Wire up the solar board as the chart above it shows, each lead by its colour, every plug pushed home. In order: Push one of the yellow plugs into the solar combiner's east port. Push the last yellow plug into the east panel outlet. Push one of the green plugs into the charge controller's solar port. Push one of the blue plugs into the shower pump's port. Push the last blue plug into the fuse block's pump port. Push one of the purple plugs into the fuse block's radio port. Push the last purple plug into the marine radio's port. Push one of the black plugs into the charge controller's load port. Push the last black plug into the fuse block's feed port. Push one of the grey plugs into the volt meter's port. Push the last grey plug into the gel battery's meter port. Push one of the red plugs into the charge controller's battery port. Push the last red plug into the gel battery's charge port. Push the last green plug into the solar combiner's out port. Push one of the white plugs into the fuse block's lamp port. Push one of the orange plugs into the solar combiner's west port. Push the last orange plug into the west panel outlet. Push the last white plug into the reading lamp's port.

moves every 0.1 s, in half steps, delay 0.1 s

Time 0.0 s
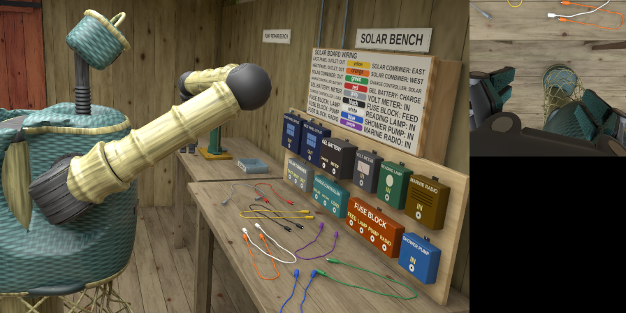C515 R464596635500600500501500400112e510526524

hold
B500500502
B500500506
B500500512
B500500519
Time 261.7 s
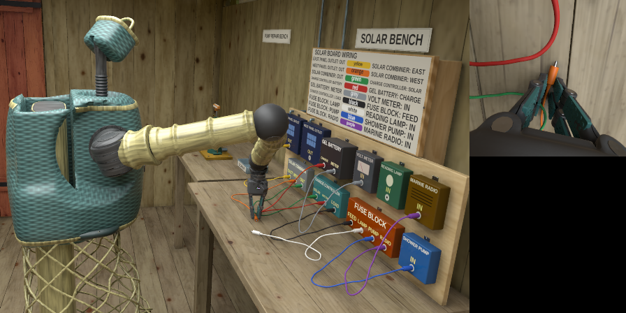C515 R531676686500600490400500495014e531559587

R498498501500498500500
R493476502500496500500
R483450504500492500500
R458432510500476500500
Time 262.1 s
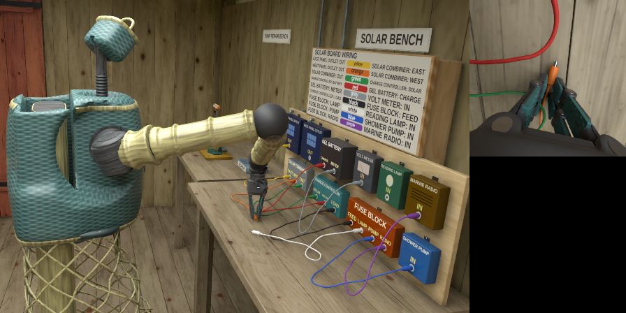C515 R530672687501600490400500493013e530555586

R436430515500460500500
R424434522500454500500
R421438526498454501500
R435430535498452501500e489468526
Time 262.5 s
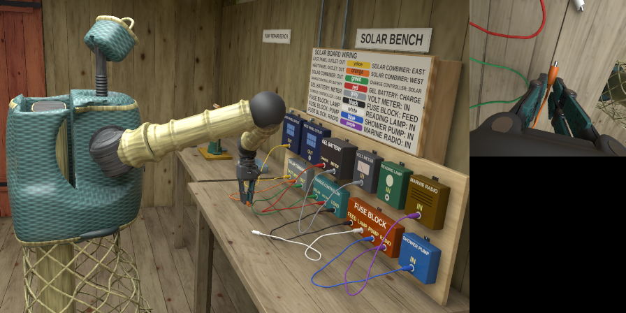C515 R518659690504600491405501468013e527548587

R457420547500452502500
R486418554500454502500
R512416559500454500500
R532422560500454500500
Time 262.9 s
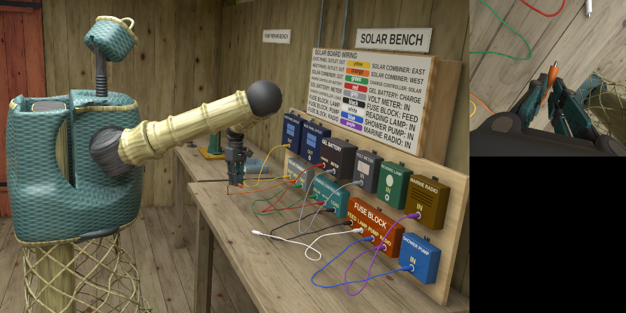C515 R509642699506599492423500436013e524540593

R545428557500454500500
R563436553500452500500
R575448548500452498500
R589470539500454498500
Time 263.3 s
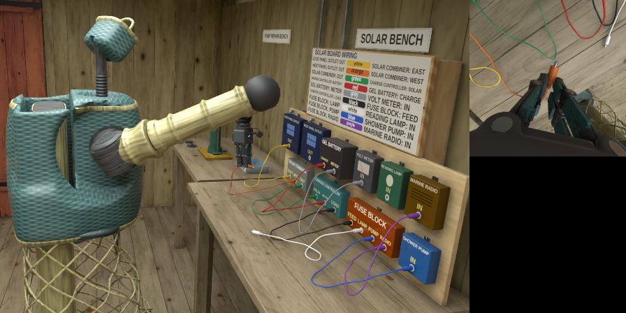C515 R521624713508600495455499411013e524539600

R597486531500452498500
R602500522500452498500
R605508518500454498500
R605508518500454498500
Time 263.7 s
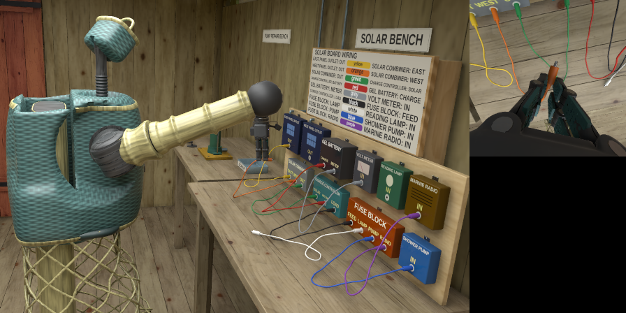C515 R539621719509600498486499401013e526544602

R602504520500454498500
R597500523500456498500
R589498523501462496500
R572496518501478496500
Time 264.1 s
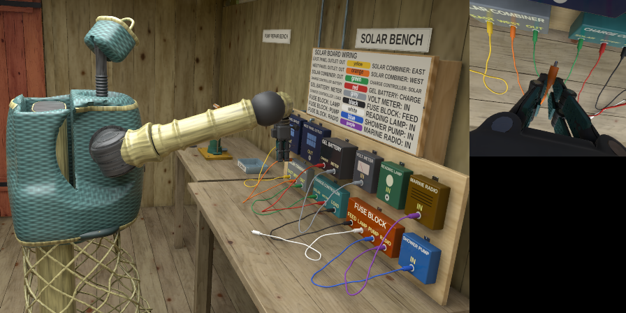C515 R564622724509600502524499403013e530553608

R552496513
R527498509
hold
R500500500
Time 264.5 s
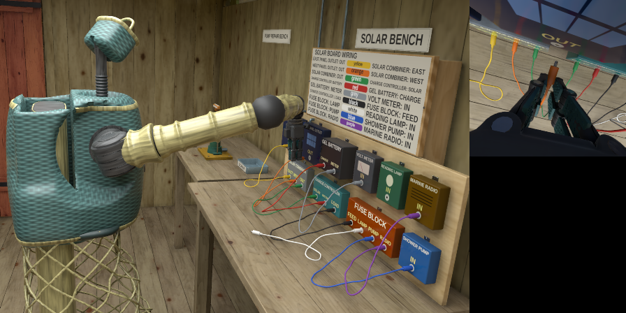C515 R574621727510599502530499405013e530555611

hold
hold
hold
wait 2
R508500510
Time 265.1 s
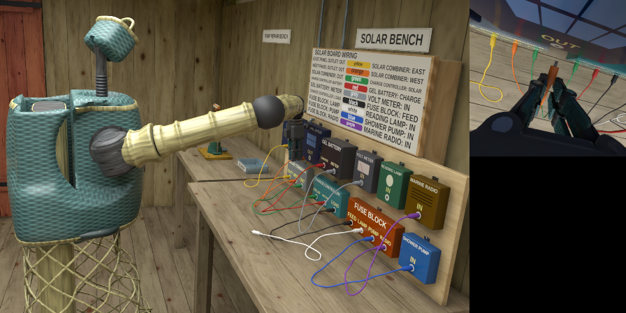C515 R574621727510599503530499405013e530554611

R516500518
R516500517
R514500510
R512498503
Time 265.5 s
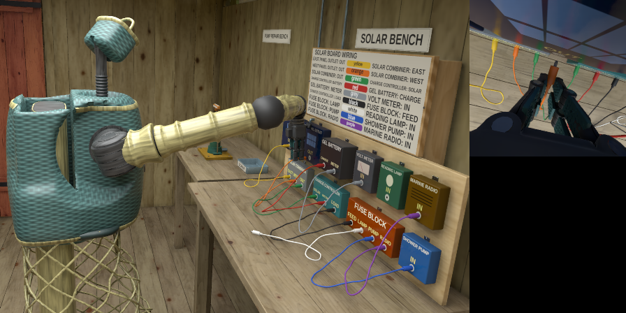C515 R577622730510599502530499405013e530555615

R512498503
R511500505
R511500505
R516500504
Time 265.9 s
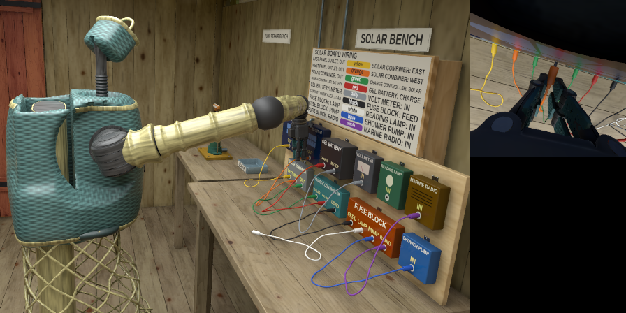C515 R579621730510599502530499404013e530556617

R517500506
R513502505
hold
R508502502
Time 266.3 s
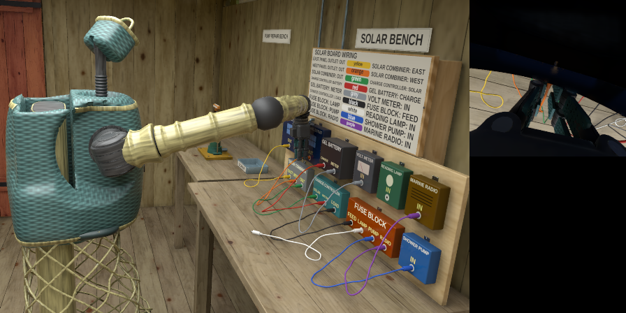C515 R581621731510600502529499404013e530557619

hold
hold
R510500502
R514500503
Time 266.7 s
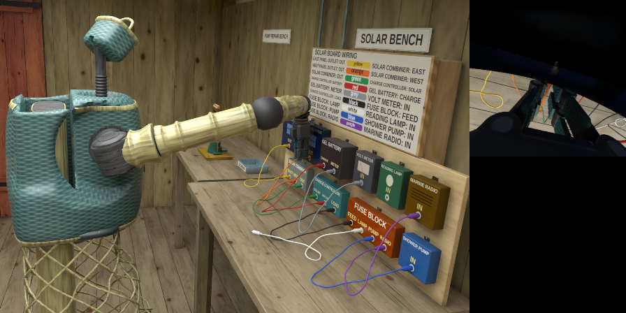C515 R581621731509600502530499404013e530557619

hold
hold
R508500502
R502500500
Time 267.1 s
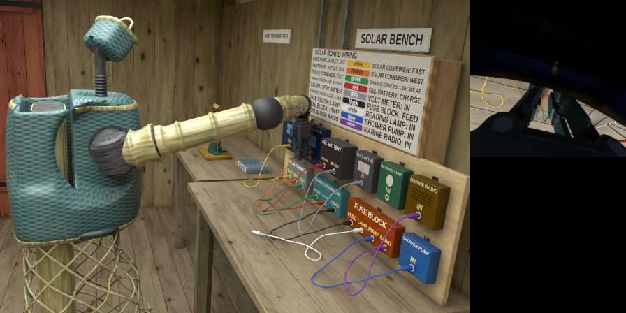C515 R581621731509600502530499405013e530557619

R500500500
R498500500
hold
R498498500
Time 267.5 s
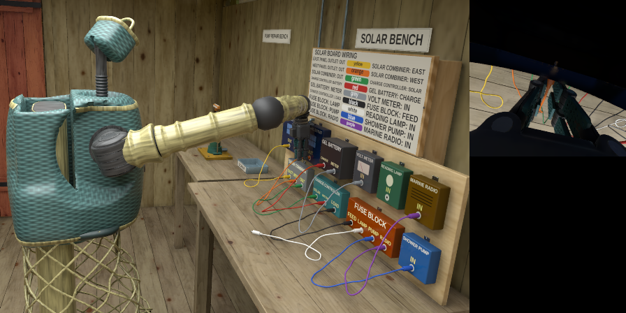C515 R581621731510599503530499405013e530556618

hold
hold
R498498500500500500540
hold
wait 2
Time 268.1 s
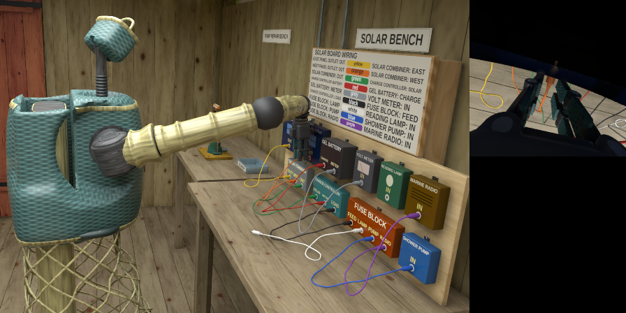C515 R581621731510599503530499405050e530556617

hold
hold
R481496495
R450490485
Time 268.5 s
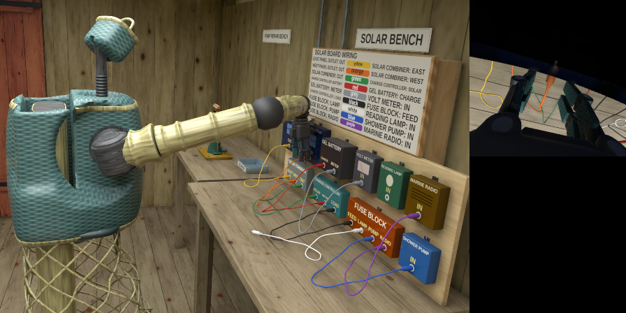C515 R580621731510599503530499405053e530556616

R431486478500508500500
R429490478500522500500
R427500479500540502500
R423506478500560502500
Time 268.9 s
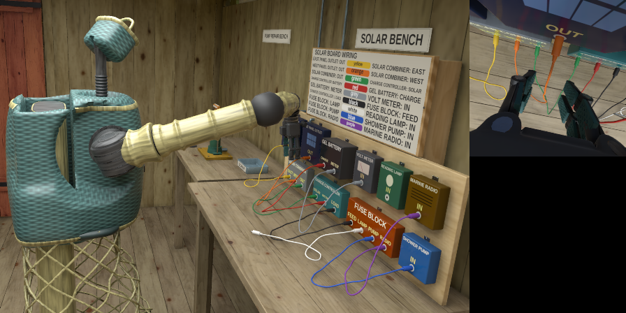C515 R568619727511599502522499402053e529551610

R418510475500574502500e483454485
R412516474501580502500e475438492
R410522473500584502500e474442496
R410526471500584502500
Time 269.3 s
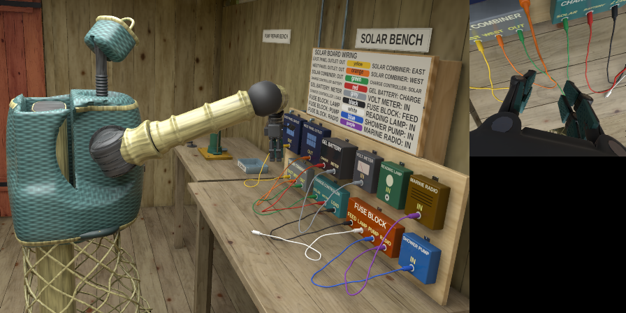C515 R550622721511599497470500405053e525541606

R413532468500586502500
R422536456500586502500
R430540443500588502500
R446542429500588502500
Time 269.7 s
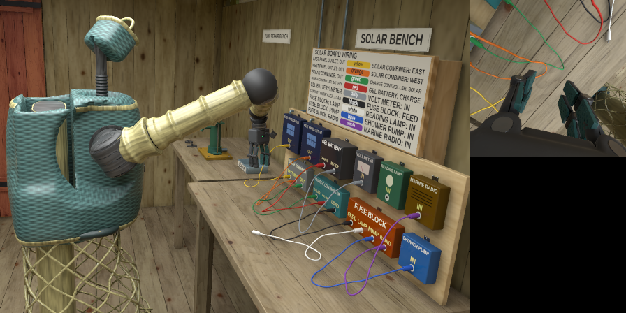C515 R531628713507599491419500442053e521533604

R465536433501574502500
R485518463501540502500
hold
R500500502
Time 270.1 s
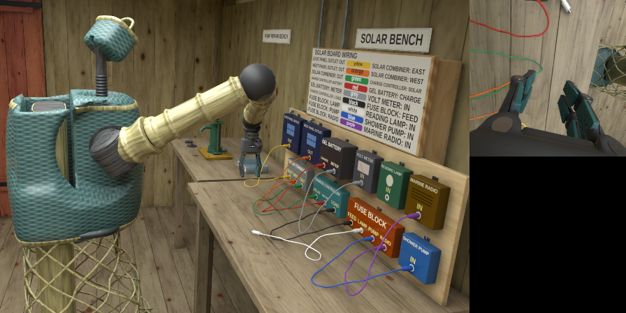C515 R523635700501600490401500490053e519529596

hold
R500506484500514500500
R499520448500548500500
R500532418500576500500
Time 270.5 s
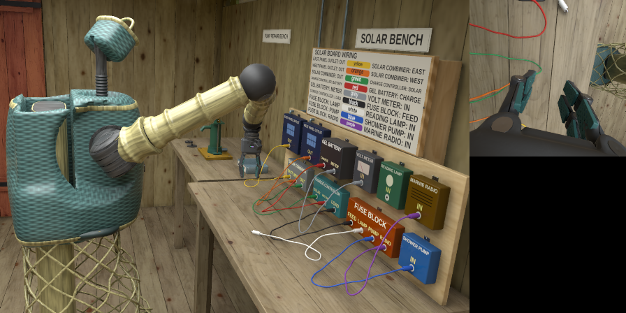C515 R523636699500599490400500494053e519529595

R507534407500586500500
R517534407500588500500
R524532411500588500500
R526530412500586500500
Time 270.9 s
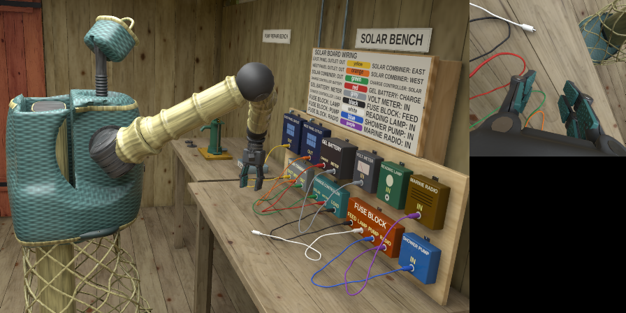C515 R525643680494600492416500554053e516528580

R527530410498586500500
R527534410498588500500
R528538414500588500500
R527542418500584500500
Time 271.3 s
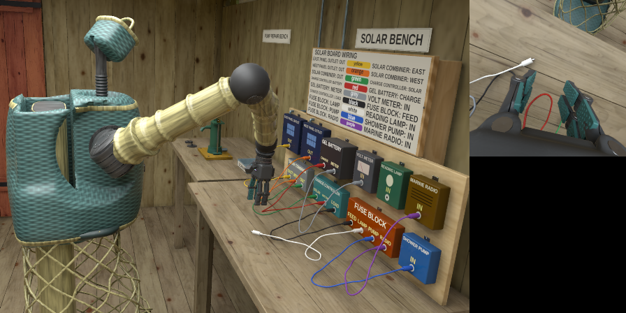C515 R531652657490599498476500597053e510528560

R522544427498578500500
R519544441498568500500
R514542462498550500500
R507536479498534500500
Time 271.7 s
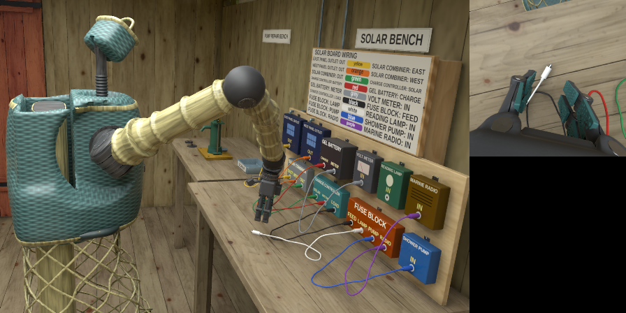C515 R536662642490599503532500595053e508530552

R501518494
R498502500
R498498501
R500498502
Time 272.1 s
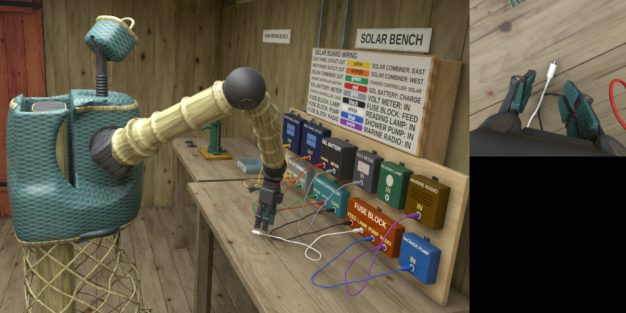C515 R537666641491599504542501591053e508530553

R501500502500500500500
hold
R500500502
hold
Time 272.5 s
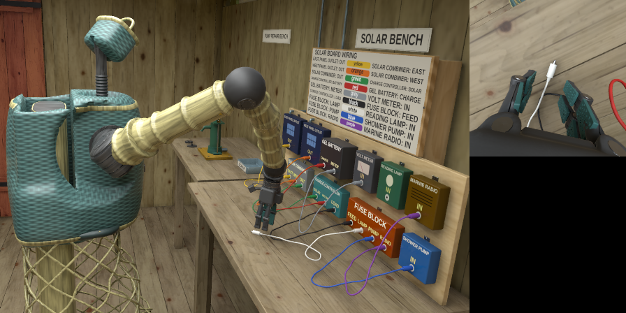C515 R537666641491600504542501591053e508530553

hold
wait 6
R498498500
hold
hold
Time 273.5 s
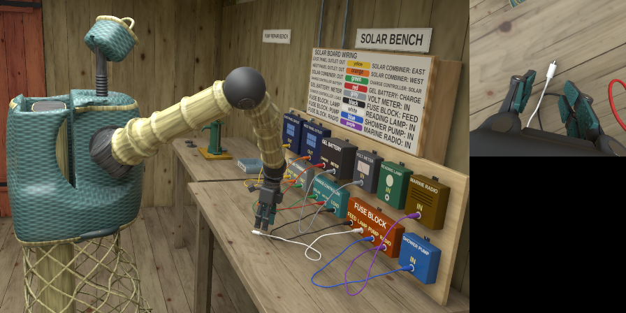C515 R537665641491600504542501591053e508530553

hold
R493520502500502498469
R491538502500506498500
R493540502
R498536501
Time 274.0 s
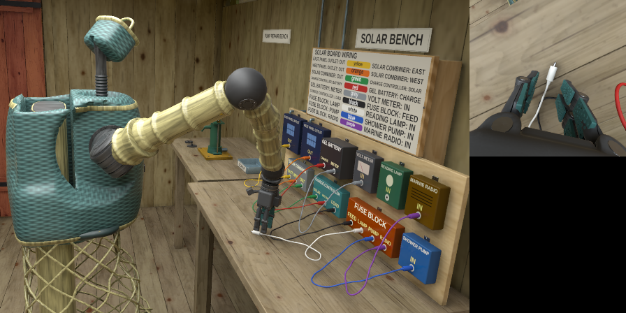C515 R536670641492600504544500590032e510531555

R498526500
R500512500
hold
hold
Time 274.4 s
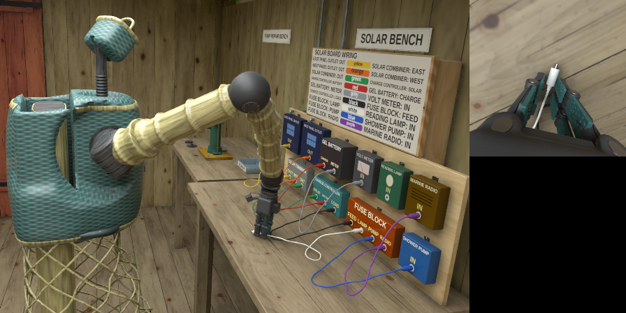C515 R535675641492600504544500590022e512533558

hold
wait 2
R500504500
R500506500
hold
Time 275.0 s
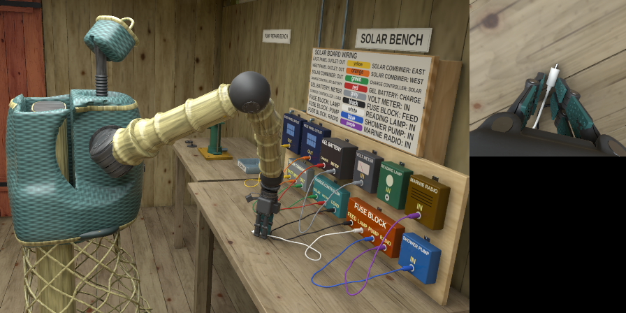C515 R535675641492600504544500590022e512533558

hold
R500506500500500500500
hold
hold
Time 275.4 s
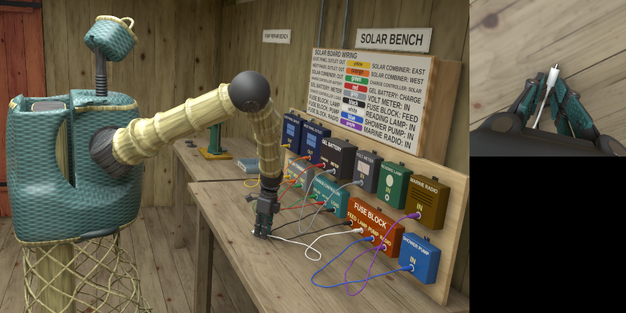C515 R535675641492600503544500590022e512533558

R500506500500500500490
R500506500500500500490
R500506500501500502490
R500504500501500502486
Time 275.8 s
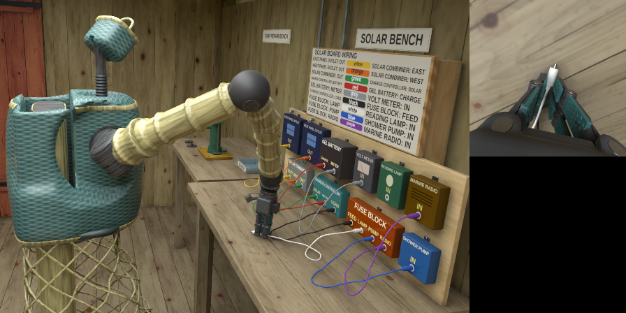C515 R535676641492600503544500590014e512533558

hold
hold
R500490500500502500500
R500462500500506500500
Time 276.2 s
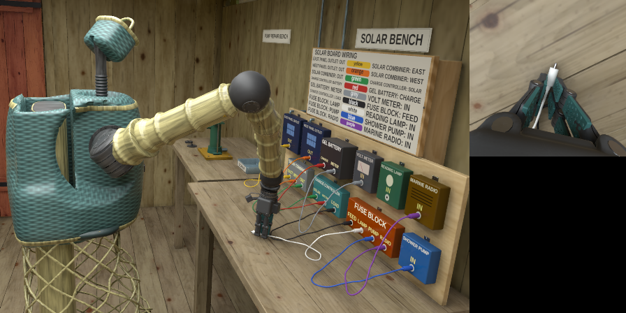C515 R536675641492600504545500589013e512532558

R501432494500520500500
R502408484500536500500
R505402472500548500500
R510404461500552502500
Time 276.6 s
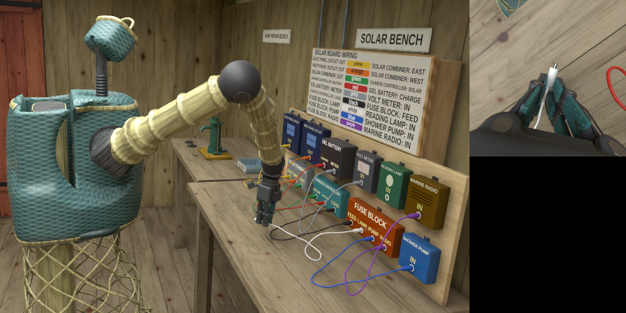C515 R536659638493600506562500579013e505526552

R514414446500550502500
R517424432500552502500
R518436422498552501500
R520448412498552500500
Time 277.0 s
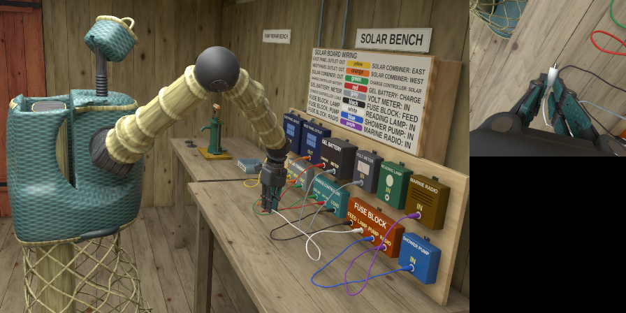C515 R540640623496600508589500545013e486516535

R524460405498552500500
R524470403498552501500
R529474402498552501500
R535476404498552500500
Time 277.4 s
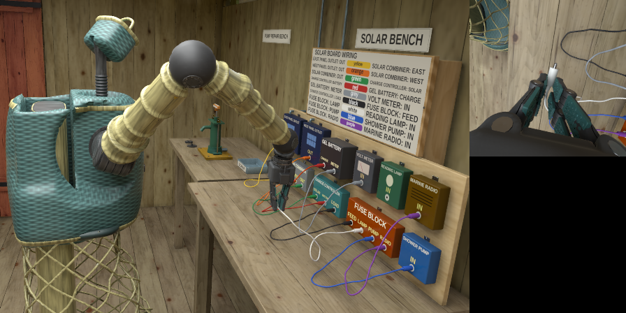C515 R545633605498600510599500511013e475514526

R544474408498552500500
R553472414498552500500
R570472427498552500500
R582472444498552500500
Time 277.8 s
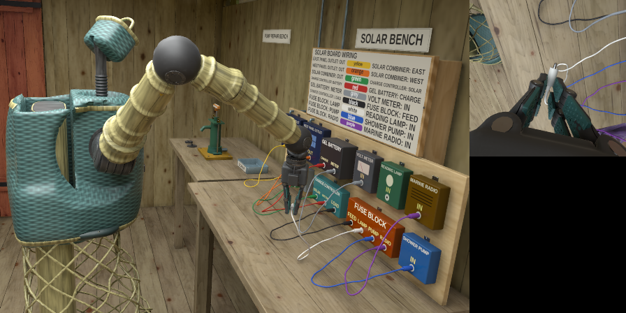C515 R558626583503600510594500467013e466512522

R593476468498552501500
R600478494498552500500
R602480511499550498500
R602480520499550498500
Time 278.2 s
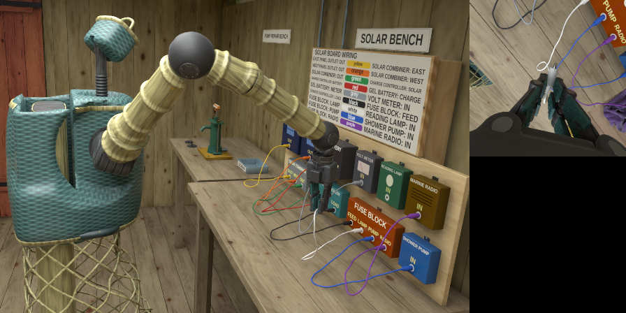C515 R576622580505600507577501437013e473509530

R601482524499552498500
R601486525500552498500
R599488525500548498500e565500601
R593488525499544498500e562490637
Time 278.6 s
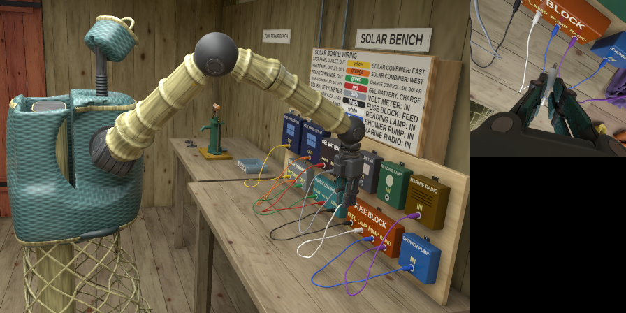C515 R602618585507600504543501410013e492509555

R578490526499532498500e553494627
R560490525499514498500e541512574
R538494514e525516531
R516500502
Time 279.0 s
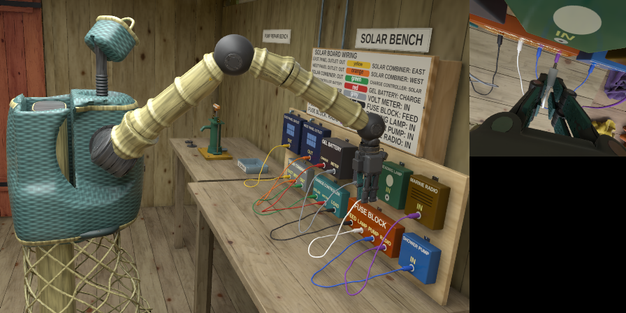C515 R615616589508600502530499404013e500509572

hold
hold
hold
hold
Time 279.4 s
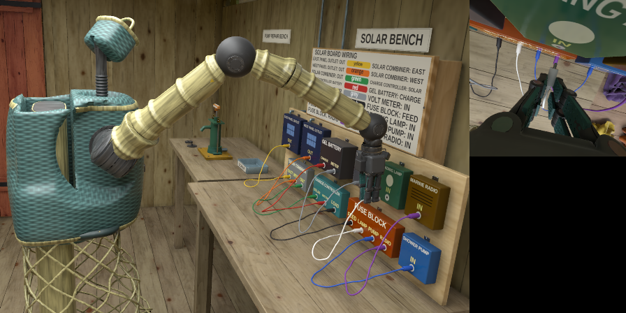C515 R616616590509600502530499405013e501510573

hold
R499500496
hold
R498498500
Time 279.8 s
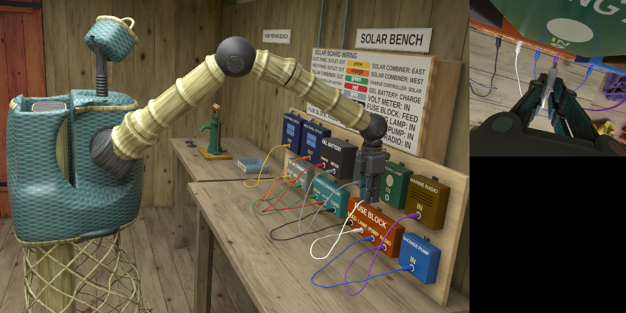C515 R616616589509600502530500405013e501510572

R499498504
hold
hold
hold
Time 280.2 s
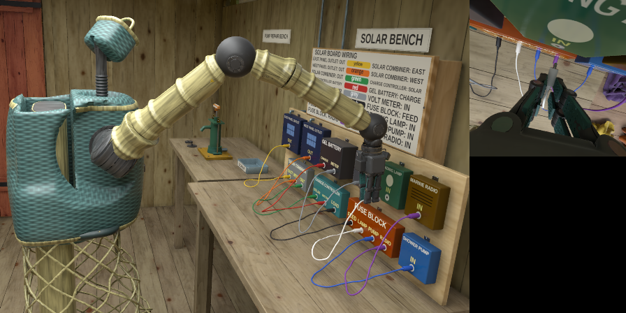C515 R616616589509600502530499405013e501510573

hold
hold
hold
hold
R500498502
hold
hold
R498498501
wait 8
R510498511
R520498519
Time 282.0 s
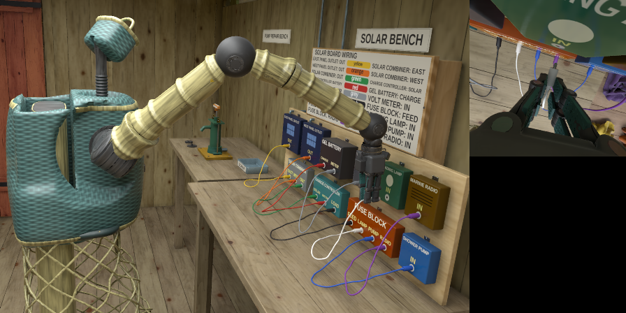C515 R616616589509600502530500405013e502511573

R520500518
R516500508
R512498503
R509496504
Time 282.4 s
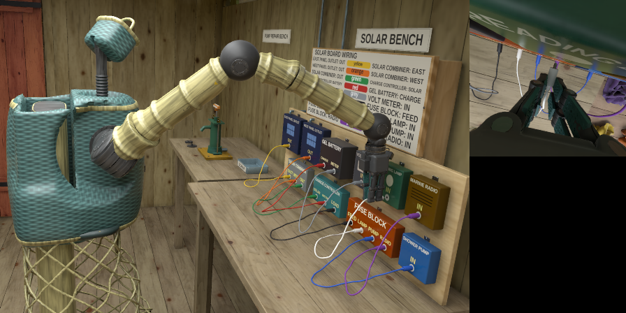C515 R620616592509600502530499405013e504513576

R509498506
R511500507
R513500505
R517500506
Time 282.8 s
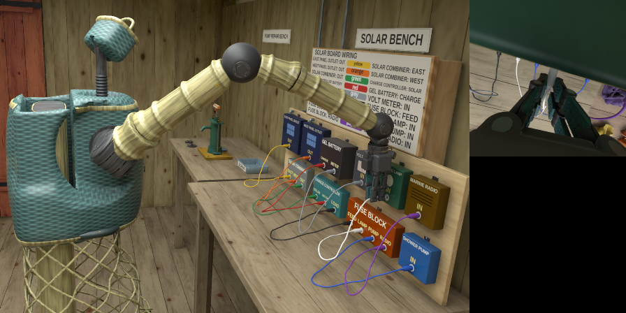C515 R622616593509600502530499404013e506515577

R513500505
hold
hold
hold
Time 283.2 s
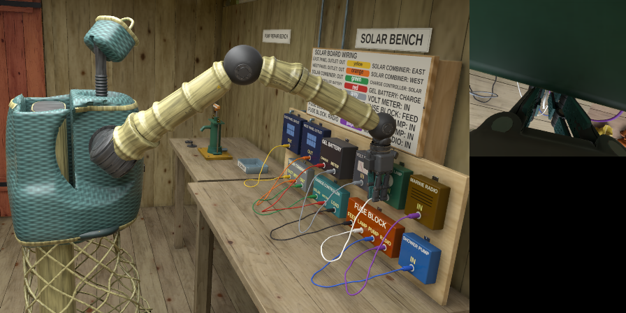C515 R624616593508600502530500405013e507516577

hold
R505500503500500498500
hold
hold
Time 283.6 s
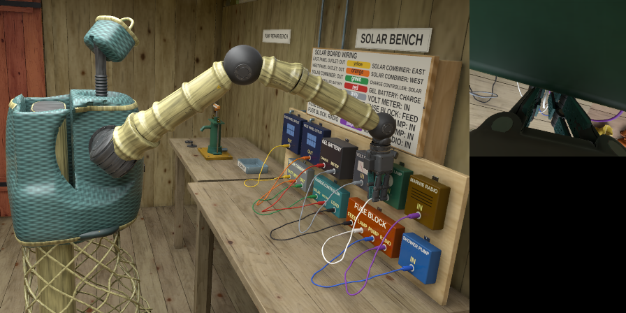C515 R624616593508600502530500404013e507516577

hold
hold
R509500504
R511500505
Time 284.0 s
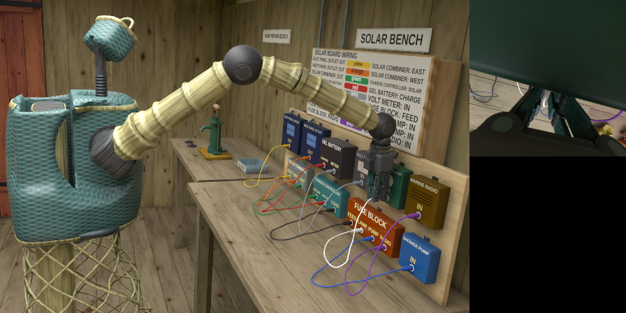C515 R624616593508600502529500404013e507516577

hold
R511500505
R507500504
R502500500
